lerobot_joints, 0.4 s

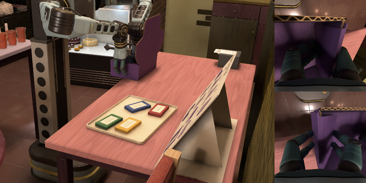R joints 93 52 -106 123 89 -63 -17, 386 -104 820, 2 26 -96, 6 96 26, 46, tips 18 -24 131, 19 39 131, -19 39 131, -19 -24 131. L joints 98 16 -115 104 89 -92 -8, 398 114 804, 3 45 -89, 5 89 45, 3, tips 19 6 129, 19 -13 125, -19 -14 125, -19 6 129. Torso joints 610. Base. Camera 1004 -1540 1366, -33 86 -39, 93 37 3
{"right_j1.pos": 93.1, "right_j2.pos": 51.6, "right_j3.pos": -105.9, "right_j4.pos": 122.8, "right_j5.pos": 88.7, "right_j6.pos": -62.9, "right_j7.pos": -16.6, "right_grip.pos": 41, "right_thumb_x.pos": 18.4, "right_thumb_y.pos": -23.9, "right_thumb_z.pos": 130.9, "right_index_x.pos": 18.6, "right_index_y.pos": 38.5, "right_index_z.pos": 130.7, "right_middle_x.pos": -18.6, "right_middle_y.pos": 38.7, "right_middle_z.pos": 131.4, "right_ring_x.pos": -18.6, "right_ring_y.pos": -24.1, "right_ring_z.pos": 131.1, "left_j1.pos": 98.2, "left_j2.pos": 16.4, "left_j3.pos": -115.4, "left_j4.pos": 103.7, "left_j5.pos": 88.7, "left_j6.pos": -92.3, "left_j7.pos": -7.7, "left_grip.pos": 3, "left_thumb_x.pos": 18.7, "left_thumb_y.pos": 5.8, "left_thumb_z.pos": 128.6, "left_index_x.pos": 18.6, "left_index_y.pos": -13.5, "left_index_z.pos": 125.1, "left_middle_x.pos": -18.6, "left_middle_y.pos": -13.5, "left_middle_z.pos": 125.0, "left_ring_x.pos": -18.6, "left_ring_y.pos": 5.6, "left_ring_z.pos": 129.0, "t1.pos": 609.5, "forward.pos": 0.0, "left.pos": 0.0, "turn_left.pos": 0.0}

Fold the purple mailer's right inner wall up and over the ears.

{"right_j1.pos": 95.1, "right_j2.pos": 48.3, "right_j3.pos": -108.1, "right_j4.pos": 121.8, "right_j5.pos": 87.3, "right_j6.pos": -67.0, "right_j7.pos": -13.7, "right_grip.pos": 2, "right_thumb_x.pos": 18.4, "right_thumb_y.pos": 8.0, "right_thumb_z.pos": 117.2, "right_index_x.pos": 18.6, "right_index_y.pos": -9.4, "right_index_z.pos": 113.6, "right_middle_x.pos": -18.6, "right_middle_y.pos": -8.8, "right_middle_z.pos": 113.9, "right_ring_x.pos": -18.6, "right_ring_y.pos": 20.1, "right_ring_z.pos": 107.1, "left_j1.pos": 97.3, "left_j2.pos": 14.7, "left_j3.pos": -116.4, "left_j4.pos": 102.3, "left_j5.pos": 88.3, "left_j6.pos": -92.8, "left_j7.pos": -7.4, "left_grip.pos": 0, "left_thumb_x.pos": 18.7, "left_thumb_y.pos": -15.9, "left_thumb_z.pos": 114.4, "left_index_x.pos": 18.6, "left_index_y.pos": 6.0, "left_index_z.pos": 116.8, "left_middle_x.pos": -18.6, "left_middle_y.pos": 5.8, "left_middle_z.pos": 116.8, "left_ring_x.pos": -18.6, "left_ring_y.pos": -27.0, "left_ring_z.pos": 103.6, "t1.pos": 610.6, "forward.pos": -0.1, "left.pos": 0.0, "turn_left.pos": 0.0}
